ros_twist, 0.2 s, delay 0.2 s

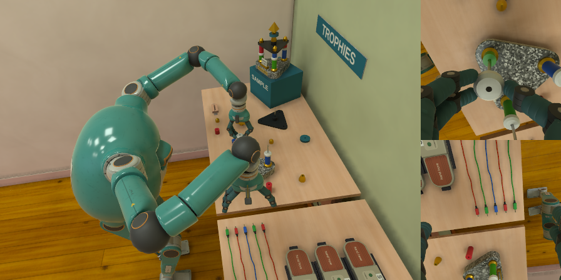R 433 -382 307, 0 1 -100, -99 14 0, 126, tips 0 -75 146, 12 74 147, -12 74 147. L 496 71 191, 0 0 -100, 90 -44 0, 25, tips 0 21 145, 12 -21 147, -12 -22 146. Base. Camera 334 -902 1056, 2 75 -66, 99 -13 -11

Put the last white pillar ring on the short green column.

right_twist: {linear: {x: 0.000, y: 0.000, z: 0.000}, angular: {x: 0.00, y: 0.00, z: 0.00}}
right_gripper: {position: 0.126}
right_thumb: {thumb_x: 0.000, thumb_y: 0.000, thumb_z: 0.000}
right_index: {index_x: 0.000, index_y: 0.000, index_z: 0.000}
right_middle: {middle_x: 0.000, middle_y: 0.000, middle_z: 0.000}
left_twist: {linear: {x: 0.001, y: 0.000, z: -0.023}, angular: {x: 0.00, y: 0.00, z: 0.00}}
left_gripper: {position: 0.010}
left_thumb: {thumb_x: 0.000, thumb_y: 0.000, thumb_z: 0.000}
left_index: {index_x: 0.000, index_y: 0.000, index_z: 0.000}
left_middle: {middle_x: 0.000, middle_y: 0.000, middle_z: 0.000}
cmd_vel: {linear: {x: 0.000, y: 0.000}, angular: {z: 0.00}}
